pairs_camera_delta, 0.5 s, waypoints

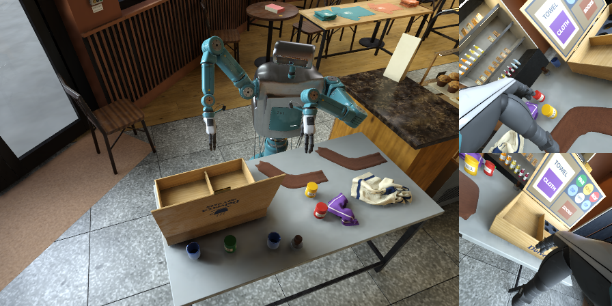R -90 -65 1512, 2 71 70, 5 70 -71, 96, tips 15 -12 123, 21 106 124, 4 106 125. L 365 -51 1326, 1 71 70, -4 -70 71, 96, tips 15 12 123, 21 -105 124, 4 -106 125. Base. Camera 1162, -2 -71 -70

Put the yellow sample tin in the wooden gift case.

R: position x=+0 y=+1 z=+0 | L: position x=+22 y=+70 z=+2 rotation rx=+0.2 ry=+5.3 rz=+5.0 grip=-17 thumb thumb_x=+0 thumb_y=-15 thumb_z=+2 index index_x=+0 index_y=+13 index_z=+2 middle middle_x=+0 middle_y=+12 middle_z=+0
